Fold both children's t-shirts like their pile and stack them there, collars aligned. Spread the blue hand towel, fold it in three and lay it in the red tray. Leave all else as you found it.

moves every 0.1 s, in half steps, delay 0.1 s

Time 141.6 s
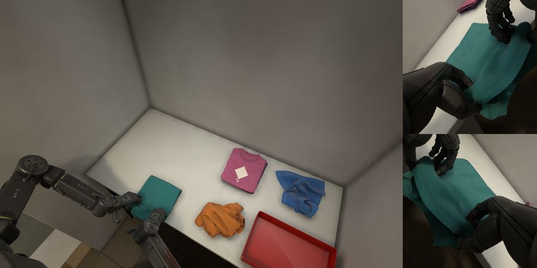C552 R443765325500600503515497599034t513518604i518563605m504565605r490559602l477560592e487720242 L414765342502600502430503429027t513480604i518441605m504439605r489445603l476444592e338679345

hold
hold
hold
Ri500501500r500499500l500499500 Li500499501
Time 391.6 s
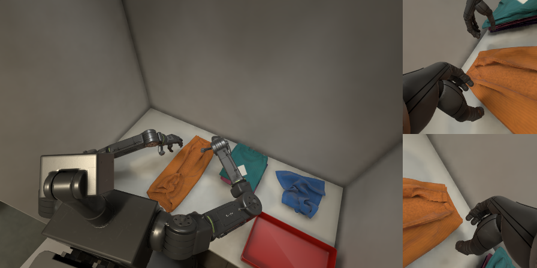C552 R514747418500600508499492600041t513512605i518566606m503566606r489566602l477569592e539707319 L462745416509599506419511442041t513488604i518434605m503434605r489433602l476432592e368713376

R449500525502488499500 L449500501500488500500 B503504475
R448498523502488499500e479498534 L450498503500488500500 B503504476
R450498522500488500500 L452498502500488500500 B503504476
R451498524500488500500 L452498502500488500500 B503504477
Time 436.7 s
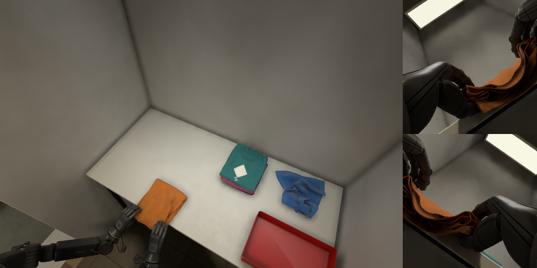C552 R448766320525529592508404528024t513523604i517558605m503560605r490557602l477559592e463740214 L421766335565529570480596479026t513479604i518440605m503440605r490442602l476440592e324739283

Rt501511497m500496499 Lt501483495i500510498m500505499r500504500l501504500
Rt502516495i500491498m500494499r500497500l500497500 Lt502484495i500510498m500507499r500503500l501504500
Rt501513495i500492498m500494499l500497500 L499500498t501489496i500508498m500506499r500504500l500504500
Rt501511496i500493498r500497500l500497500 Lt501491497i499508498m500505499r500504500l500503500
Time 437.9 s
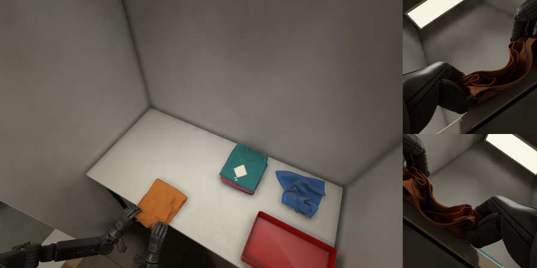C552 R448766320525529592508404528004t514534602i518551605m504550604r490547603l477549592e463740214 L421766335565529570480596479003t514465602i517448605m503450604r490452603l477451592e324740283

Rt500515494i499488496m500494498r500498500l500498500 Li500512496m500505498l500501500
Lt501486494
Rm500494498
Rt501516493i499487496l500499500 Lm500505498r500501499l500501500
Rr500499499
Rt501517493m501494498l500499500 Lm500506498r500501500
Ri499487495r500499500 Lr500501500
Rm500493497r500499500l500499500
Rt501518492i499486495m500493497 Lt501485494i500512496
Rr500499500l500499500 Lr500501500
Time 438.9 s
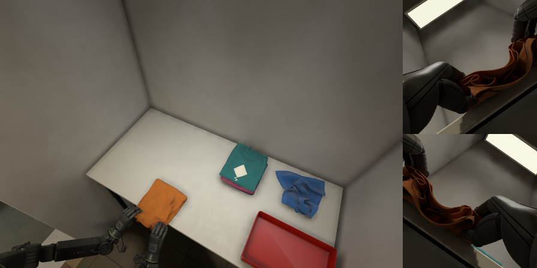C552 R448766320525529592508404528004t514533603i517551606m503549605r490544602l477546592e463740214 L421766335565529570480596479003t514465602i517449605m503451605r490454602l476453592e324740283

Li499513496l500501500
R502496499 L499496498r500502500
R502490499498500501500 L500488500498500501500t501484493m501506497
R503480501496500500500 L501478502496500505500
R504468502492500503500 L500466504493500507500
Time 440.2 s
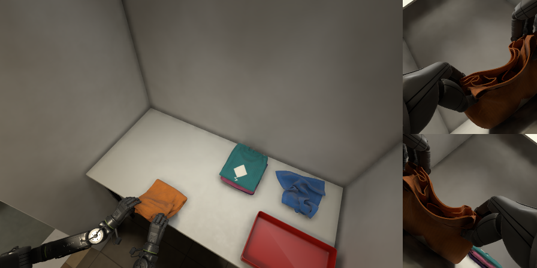C552 R451749324523548585513412546004t514533603i517550606m503548605r490543602l477545592e468738208 L423749340559549564467587464002t514465603i517449606m503451606r489456603l476455592e319739279

R510420524474498507500 L517416523481502519500r500501500
R509420522474498507500t501519492l500499500 L513418520479502520500
R510420520474500507500 L511422517479500520500
R508420516474500507500i500486495 L508420514481500519500m500507497
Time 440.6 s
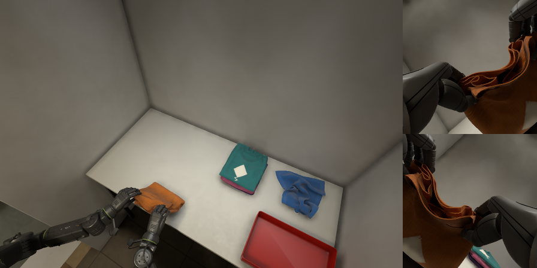C552 R453735329520563575517422561003t514533603i516550606m503548605r490542602l477544592e474734214 L425733345553563557457578454002t514466603i517450606m504452606r489457602l477456592e319735291

R507418515475500506500e544450562 L510418513481500519500e519442592
R507418515475498506500 L508414514482502516500
R508416514475500506500t501520491 L508414514482502516500i500514495
R507414512476500508500 L507412512482500516500
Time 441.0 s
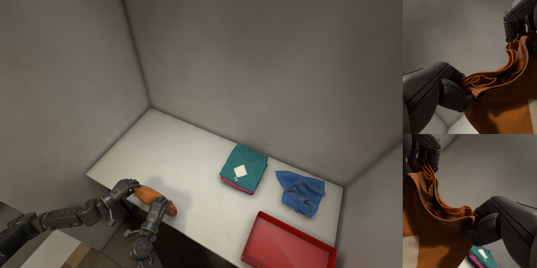C552 R454721332518574565519433571003t514533604i516550606m503547605r490542602l477544592e481726224 L427720347546574549450567446002t514466603i517450606m504452606r489457602l477456592e322725306

R505410511478500507500 L508410509483500518500
R505408511478500507500 L508408509483500518500
R505414508480500506500e516438563 L507412507483502515500l500501500
R503428505482498504500 L506426506486502511500r500501500e537444548
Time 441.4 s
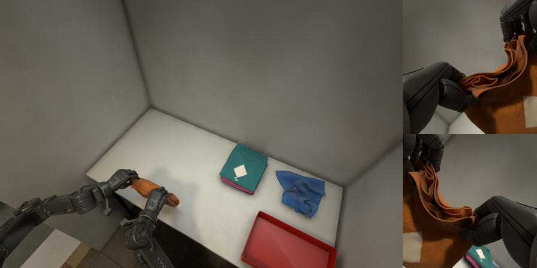C552 R456706334515583554522444580003t514532604i516550606m503547605r490542602l477544592e485717235 L428705349538583541444556439002t514466603i517450606m504452606r489457602l477456592e329716317

R502448503488498503500 L504446502491502508500e522452536
R500470500 L500470500m500507497e511468521
hold
hold
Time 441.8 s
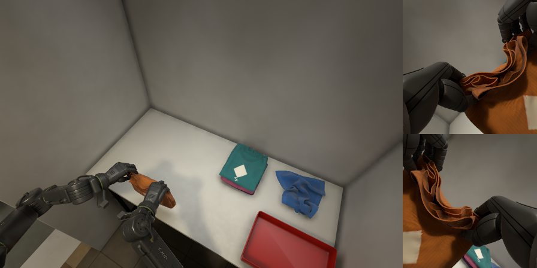C552 R456698335513587548522450584003t514532604i516550606m503547605r490542602l477544592e487710242 L429697350534587536440550437002t514466603i517450606m503452605r489458603l477457592e334708324

Lt501481492i499514495
hold
hold
Lt501480491i500515494m501507497r500501500
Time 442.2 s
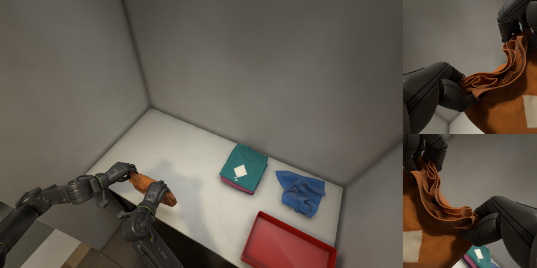C552 R456698335513587549522450584003t514532604i516550606m503547605r490542602l477544592e487709242 L429696350534587536440550437002t514466604i517450606m503453605r489458603l477457592e334707324

hold
hold
hold
hold
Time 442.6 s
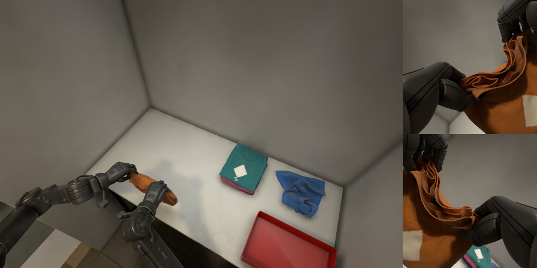C552 R456698335513586549522450584003t514532604i516550606m503547605r490542602l477544592e487710242 L429696350534587536440550437002t514466604i517451606m504452606r489458603l477457592e334707324

hold
hold
hold
hold
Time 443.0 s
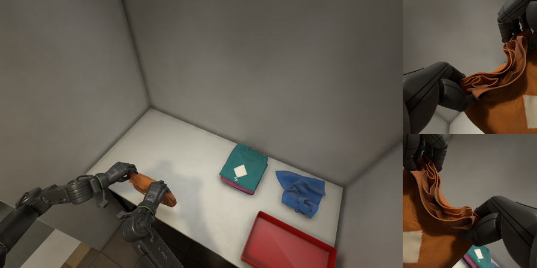C552 R456698335513586549522450584003t514532604i516550606m503547605r490542602l477544592e487710242 L429697350534587536440550437002t514466604i517451606m504452606r489458603l477457592e334707324

hold
hold
hold
hold
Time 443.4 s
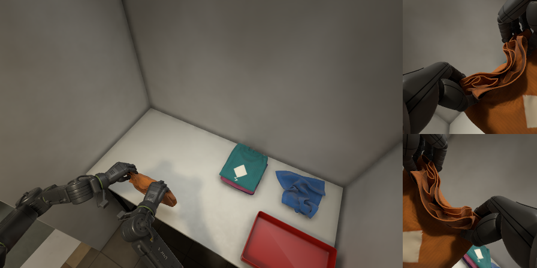C552 R456698335513586549522450584003t514532604i516550606m503547605r490542602l477544592e487710242 L429696350534587536440550437002t514466604i517451606m504452606r489458603l477457592e334707324

hold
hold
hold
hold
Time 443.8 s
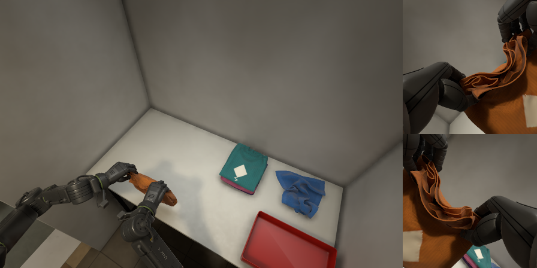C552 R456698335513586549522450584003t514532604i516550606m503547605r490542602l477544592e487710242 L429696350534587536440550437002t514466604i517451606m504452606r489458603l477457592e334707324

hold
hold
hold
hold
hold
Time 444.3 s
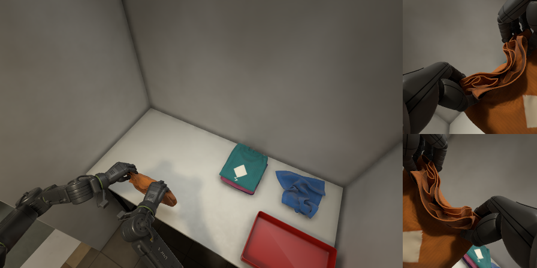C552 R456698335513586549522450584003t514532604i516550606m503547605r490542602l477544592e487710242 L429696350534587536440550437002t514466604i517451606m504452606r489458603l477457592e334707324

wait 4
R501490497e498492501 L499488498e503490501
R501474497e498476501 L499474498e503474501
R499458498e499460503 L498456497e503458501
R498450497e499450503 L500450496e503452501
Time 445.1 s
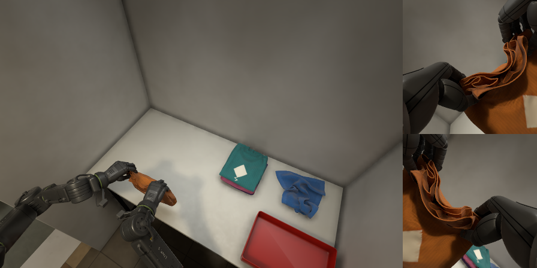C552 R456696335513587548522450584003t514532604i516550606m503547605r490542602l477544592e487708242 L429694350534587536441550437002t514466604i517451606m504452606r489458603l477457592e334706324

R498454497e498452501 L500454496e502454499
R500468496e498468501 L501470497e502468499
Re498484501
hold
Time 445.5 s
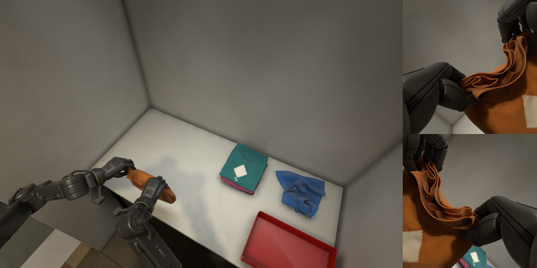C552 R456689334513587548522450584003t514532604i516550606m503547605r490542602l477544592e487701242 L429687350534587536440550437002t514466604i517451606m504452606r489458603l477457592e334698324

L499496498
R499498498
hold
hold
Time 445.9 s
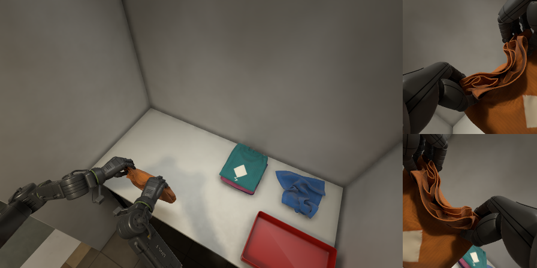C552 R456689335513587548522450584003t514532604i516550606m503547605r490542602l477544592e487700242 L429687350534587536440550437002t514466604i517451606m504452606r489458603l477457592e334698324

hold
hold
hold
hold
B504498500
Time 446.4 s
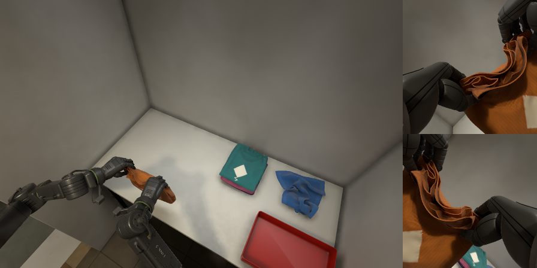C552 R456689335513586549522450584003t514532604i516550606m503547605r490542602l477544592e487700242 L429687350534587536440550437002t514466604i517451606m504452606r489458603l477457592e334698324

B510495499
B518490499
B526486499
B533483498
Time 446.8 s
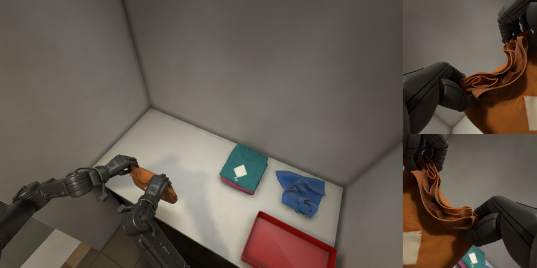C552 R459688336513586549522450583003t514532604i516550606m503547605r490542602l477544592e490700244 L432687352535586536441550437002t514466604i517451606m504452606r489458603l477457592e338698327

B539480498
B544477498
B548474498
B552472497
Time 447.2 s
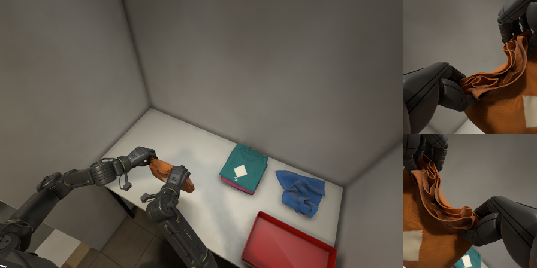C552 R478689347513586548523450583003t514532604i516550606m503547605r490542602l477544592e506700253 L451687363535587536440550437002t514466604i517451606m504452606r489458603l477457592e354698336

B555471496
Lt501480491 B557470496
B557470497
B557470497
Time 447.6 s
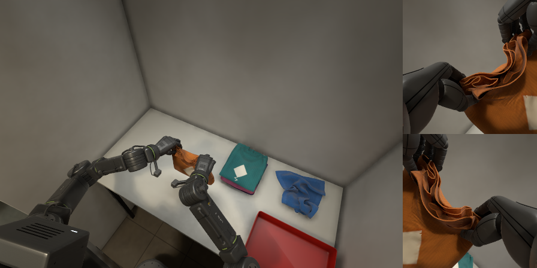C552 R503689360514587548524450583003t514532604i516550606m503547605r490542602l477544592e529700265 L476687376535587536439550438002t514466604i517451606m504452606r489458603l477457592e377698350

B555471497
B553472497
B549474497
B545476498
